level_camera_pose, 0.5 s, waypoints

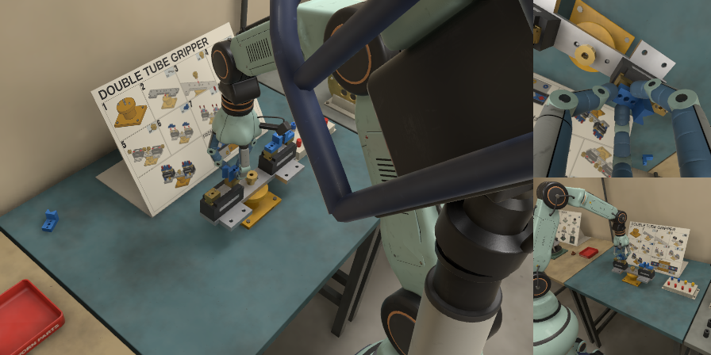R -4 730 795, 2 100 0, -61 1 -79, 17, tips 0 -14 146, 16 9 146, -15 9 146. Base. Camera 889, 6 69 72, 100 -8 0
R499682449502600500439501421017t500500500i500500500m500500500 B500500500

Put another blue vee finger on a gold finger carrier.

R499683449501600500439500421003t500502499i490497495m509498497
